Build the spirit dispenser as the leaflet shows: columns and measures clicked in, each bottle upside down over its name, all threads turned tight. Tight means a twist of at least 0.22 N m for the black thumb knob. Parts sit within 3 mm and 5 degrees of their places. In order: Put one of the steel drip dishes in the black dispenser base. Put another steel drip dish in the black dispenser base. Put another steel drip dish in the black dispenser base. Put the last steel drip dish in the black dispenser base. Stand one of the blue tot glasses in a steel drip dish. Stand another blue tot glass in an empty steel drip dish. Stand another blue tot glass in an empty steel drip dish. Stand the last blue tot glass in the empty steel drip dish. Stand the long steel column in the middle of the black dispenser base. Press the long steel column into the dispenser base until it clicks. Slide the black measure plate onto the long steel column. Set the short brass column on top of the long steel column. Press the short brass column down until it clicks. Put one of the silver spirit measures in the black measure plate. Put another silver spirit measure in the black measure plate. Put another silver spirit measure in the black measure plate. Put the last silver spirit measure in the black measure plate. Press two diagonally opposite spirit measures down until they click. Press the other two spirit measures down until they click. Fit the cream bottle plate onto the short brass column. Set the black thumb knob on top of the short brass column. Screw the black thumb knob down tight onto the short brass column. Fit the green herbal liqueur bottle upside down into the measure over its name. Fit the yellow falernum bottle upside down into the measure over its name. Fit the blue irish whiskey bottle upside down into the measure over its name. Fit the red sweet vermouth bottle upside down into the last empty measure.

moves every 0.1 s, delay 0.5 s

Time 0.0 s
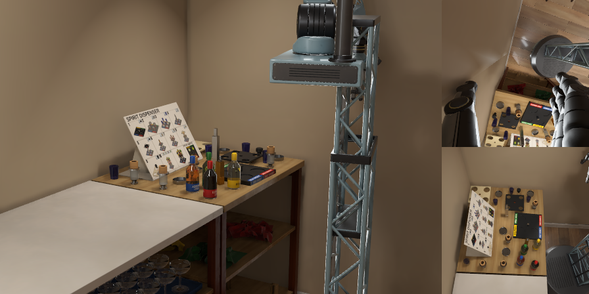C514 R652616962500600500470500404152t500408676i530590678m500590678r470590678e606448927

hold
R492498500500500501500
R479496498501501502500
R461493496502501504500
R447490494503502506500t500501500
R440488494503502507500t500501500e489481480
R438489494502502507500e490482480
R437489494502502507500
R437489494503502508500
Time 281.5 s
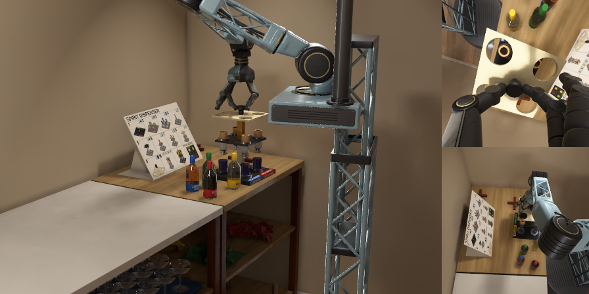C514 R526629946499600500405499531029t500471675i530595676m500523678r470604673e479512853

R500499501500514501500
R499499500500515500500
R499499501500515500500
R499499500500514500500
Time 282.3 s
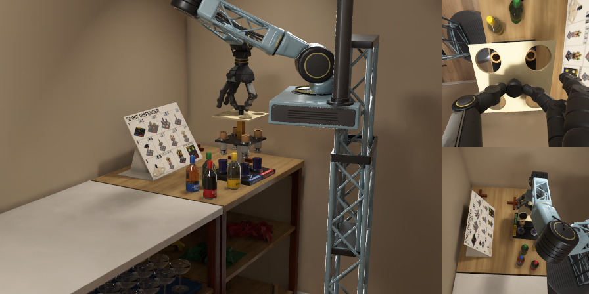C514 R526629946499600500424499565028t500471675i530595676m500523678r470604673e477516852

R500500500500498500500
hold
hold
hold
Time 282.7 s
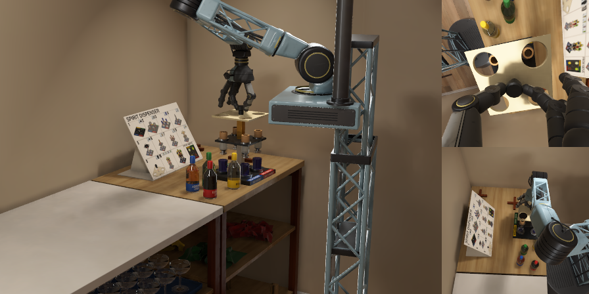C514 R526629946499600500433499574029t500470675i530595676m500523678r470604673e476518851

hold
R500499500t500511497m500481494r500502499
Rt500499500m500499500r500501500
Rm500501500
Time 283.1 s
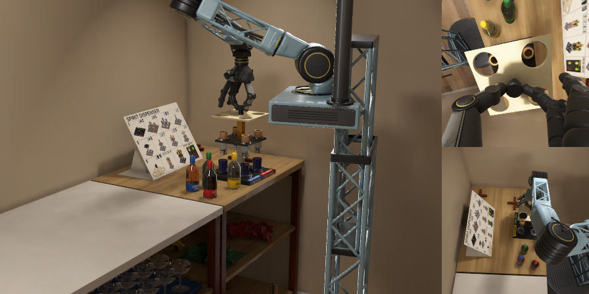C514 R526629946499600500432499573028t500471675i530595676m500523678r470604673e476517851

hold
Rt500500499
R500498500t500499500i500502499m500501500r500501499
R500491500t500496500i500504498m500505500r500503498
R500484500t500493500i500515492m500510499r500512492
R500479500t500493500i500520488m500508499r500511493
R500479500t500496501i500519488m500505500r500515489
R500486500t500500501i500515489r500509493
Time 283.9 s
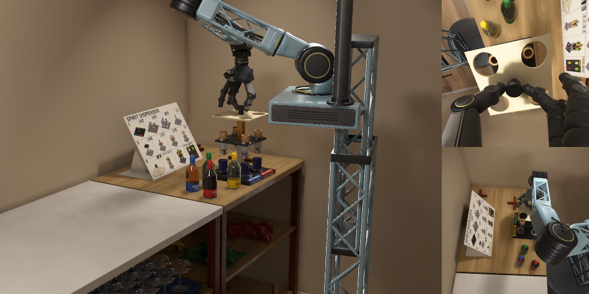C514 R526629946499600500432499573033t500468675i530595676m500525678r470604673e476517851

Rt500502500i500510493r500507494
R500500500t500503500i500507495r500507493
hold
Ri500501499r500505496
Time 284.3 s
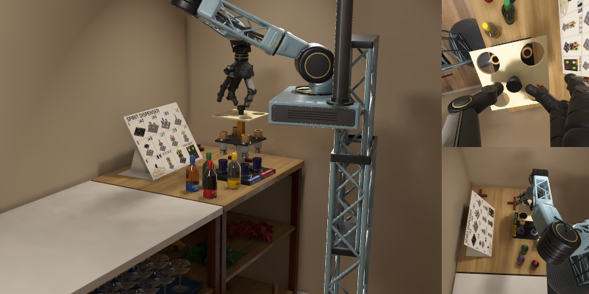C514 R526624946499600500432499573046t500463675i530607670m500532678r470610669e477514849

R499500500 B499500500
R497500501i500502498 B498500500
R496500501 B496500500
R494500502 B494500500
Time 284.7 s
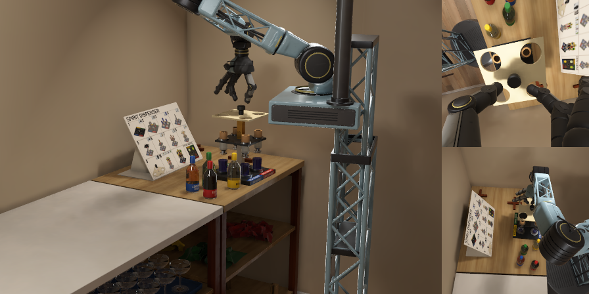C514 R526620946499600500432499573047t500463676i530624657m500534678r470621660e478512848

R492500502 B492500500
R491500503 B490500500
R490500503 B489500500
R489500504 B488500500
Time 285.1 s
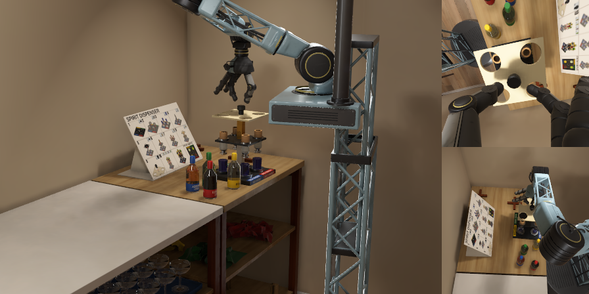C514 R526620946499600500432499573046t500464676i530622659m500534678r470625657e478512848

R487500504 B486500500
R486500504 B485500500
R486499504 B484500500
R485499505 B484500499
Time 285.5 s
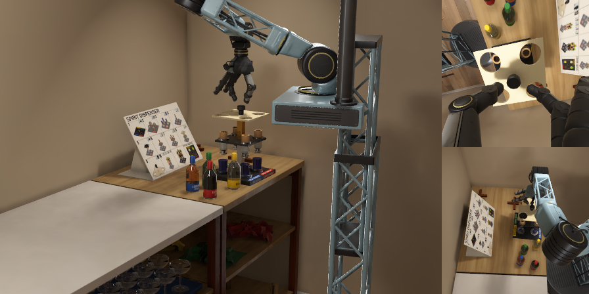C514 R525620946499600500432499573046t500464676i530622659m500534678r470625657e481513847

R484500505 B483500499
R484500505 B483500500
R484500505 B483500500
R484500504 B483500500
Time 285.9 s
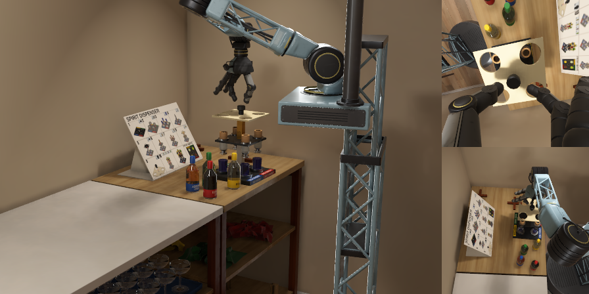C514 R525620946499600500432500573046t500464676i530622659m500534678r470625657e486515844

R484500505 B483500500
R485500505 B484500500
R486500504 B485500500
R486500504 B486500500
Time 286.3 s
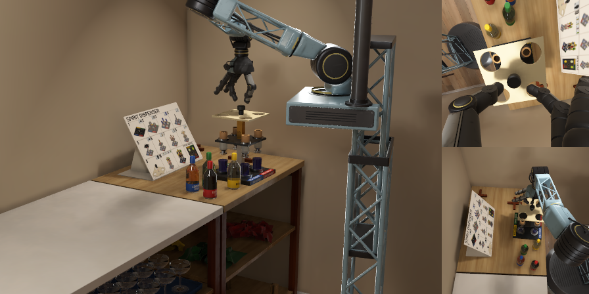C514 R526620946499600500432499573046t500464676i530622659m500534678r470625657e493517841

R487500504 B487500500
R489500504 B488500500
R490500503 B489500500
R492500502 B490500500
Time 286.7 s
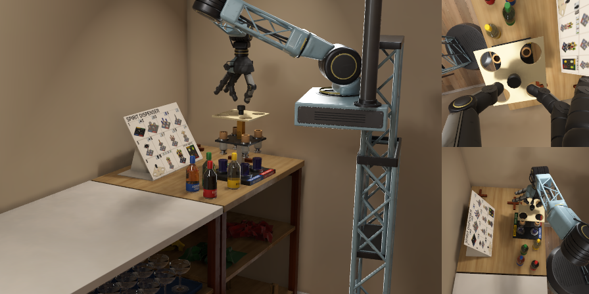C514 R526620946499600500432499573046t500464676i530622659m500534678r470625657e499518839

R493500502 B492500500
R495500502 B494500500
R496500502 B496500500
hold
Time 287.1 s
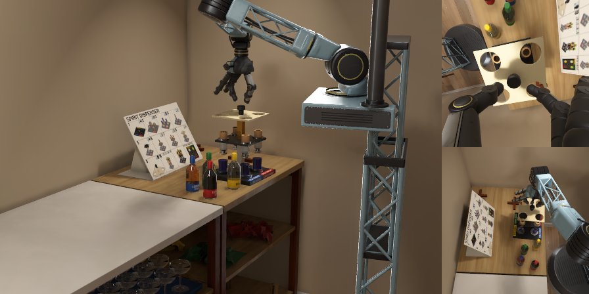C514 R526620946499600500432500573046t500464676i530622659m500534678r470625657e503519838

R499500500
hold
hold
hold
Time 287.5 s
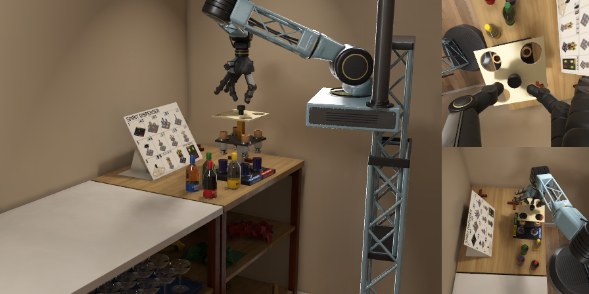C514 R526620946499600500432499573046t500464676i530622659m500534678r470625657e505520837

R492503488499501501500t500499500m500501500
R483508475499502502500t500495500m500505500
R473512460498503503500t500492500m500508500
R467514451497504504500t500491500m500508500
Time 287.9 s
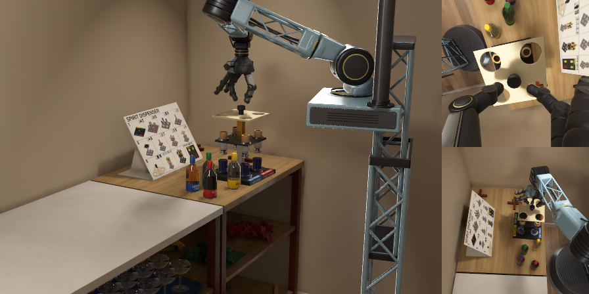C514 R526620946499600500432499573046t500464676i530622659m500534678r470625657e505520837

R463515447497504505500m500506500
R464517446497504505500
R465521447496505505500
R467528452496505505500e502508469
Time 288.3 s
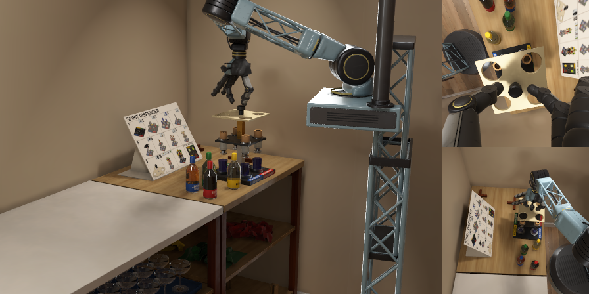C514 R521622939497600499434499575051t500462676i530622659m500536678r470625657e505520833

R476543466495505505500e495517486
R487556480495504506500e488526505
R495562493495504506500
R500559499496504505500
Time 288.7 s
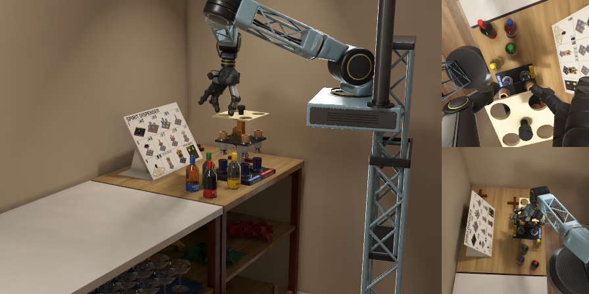C514 R504630915489599494439498579065t500455676i530622659m500543678r470625657e507519811

R502545501498503503500e489526520
R502529501499502502500e493518512
R501514501e497509507
Re499504503
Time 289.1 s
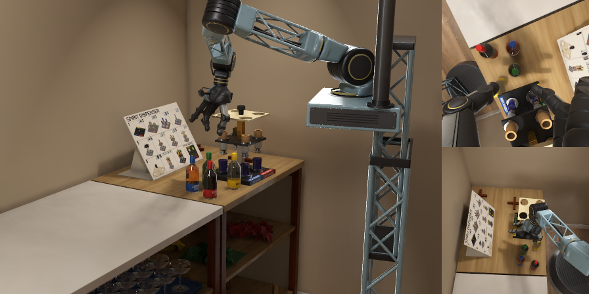C514 R496651904482598489445499583065t500455676i530622659m500543678r470625657e503529810

hold
hold
hold
hold
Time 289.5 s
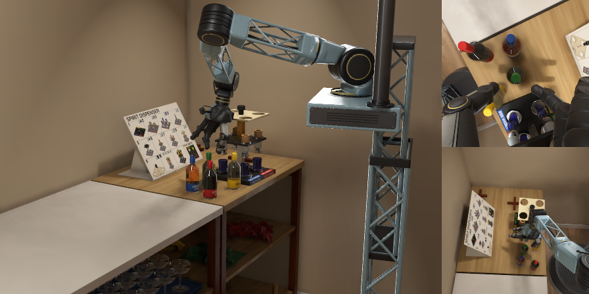C514 R497665904479597487447500585065t500455676i530622659m500543678r470625657e500537816

R499509499
R497519498
R495529497499500501500e494520505
R495532497e494523506
R495531497e495522504
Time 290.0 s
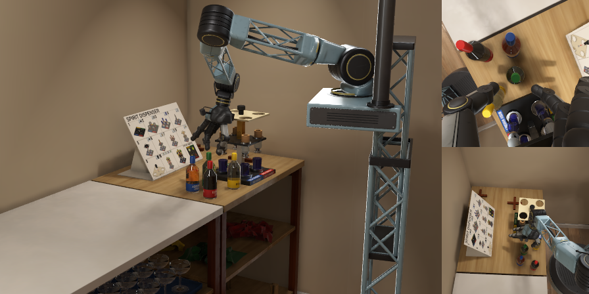C514 R497665904479597487447499585065t500455676i530622659m500543678r470625657e500537816

R495527497e496518502
R496519497e497514499
R498512498
R499506499
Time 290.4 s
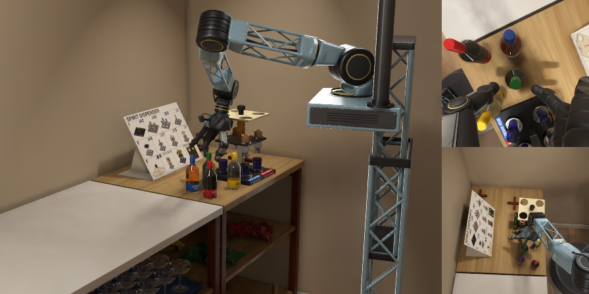C514 R495674903478597486447500585065t500455676i530622659m500543678r470625657e498542817

hold
hold
hold
Rt500504500i500502498m500496500
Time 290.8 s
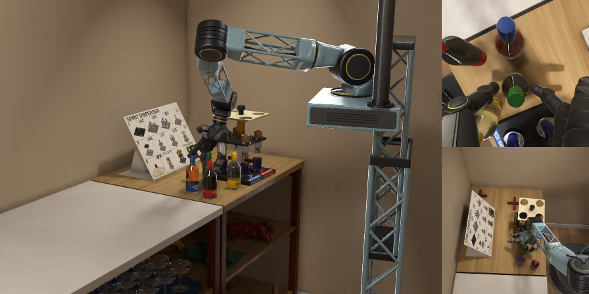C514 R493684902478597486447500585065t500455676i530622659m500543678r470625657e497550818

Rt500507500m500493500
Rt500510500m500490500
Rt500511500m500489500
Rt500504499m500494499r500499500
Rt500507498i500499500m500488497r500496503
Rt500511497i500495504m500480494r500493506
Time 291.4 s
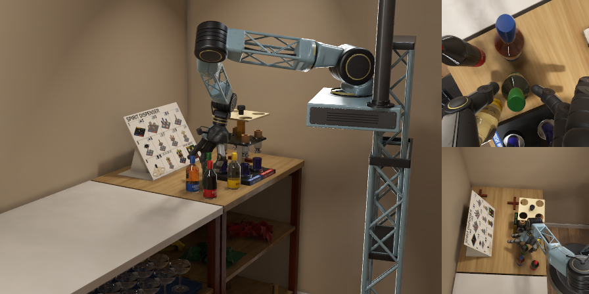C514 R493685902478597487447500585064t500455676i530622659m500543678r470625657e496551818

Rt500513497i500493506m500480494r500492506
Rt500514497i500494505m500478494r500492506e500497501
Ri500495503r500492506e501489507
Ri500495503r500492505e502482512
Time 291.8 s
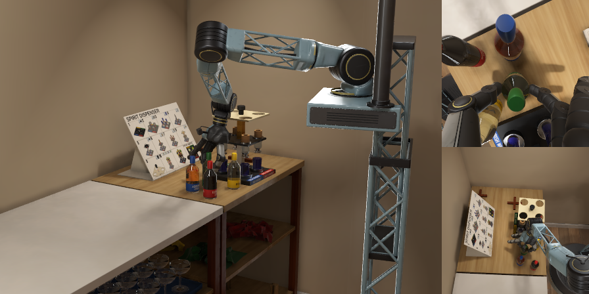C514 R493685902478597487447500585050t500462676i530621660m500536679r470623658e496551818

Rr500492505e503480515
Rr500492505e503481514
R499498500501494500500i500504497r500492505
R497496502503484501500r500492505
